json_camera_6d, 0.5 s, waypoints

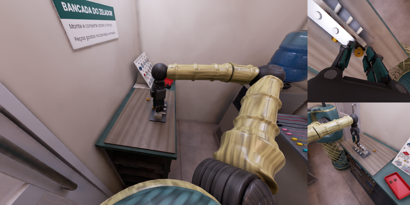R 29 29 658, 0 79 61, 31 59 -75, 37. Head -34 38. Camera 544, 0 -79 -62
{"arm": {"position": [0.029, 0.029, 0.658], "rotation": [0.950, -0.188, 0.248, 0.311, 0.585, -0.749], "gripper": 0.037}, "head": [-0.595, 0.662]}

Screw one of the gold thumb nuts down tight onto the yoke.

{"arm": {"position": [0.030, 0.029, 0.657], "rotation": [0.543, -0.511, 0.666, 0.840, 0.335, -0.427], "gripper": 0.037}, "head": [-0.594, 0.662]}
